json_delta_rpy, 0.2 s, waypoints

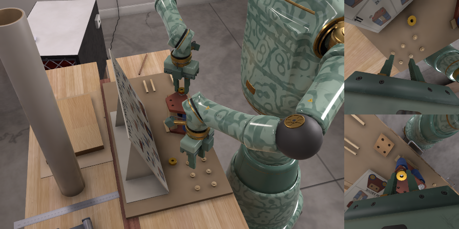R 355 -113 150, 0 0 -100, -74 67 0, 26. L 412 174 114, 0 1 -100, -82 -57 0, 40. Base. Camera 679 791 959, -21 -68 -70, -94 33 -3

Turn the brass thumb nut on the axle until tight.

{"right": {"position": {"x": -0.3, "y": 0.4, "z": -0.4}, "rotation": {"roll": -0.5, "pitch": 0.1, "yaw": -27.2}, "grip": 0.00}, "left": {"position": {"x": -0.1, "y": 0.0, "z": 0.0}}, "base": {"forward": -0.1, "left": 0.0, "turn_left": 0.0}}
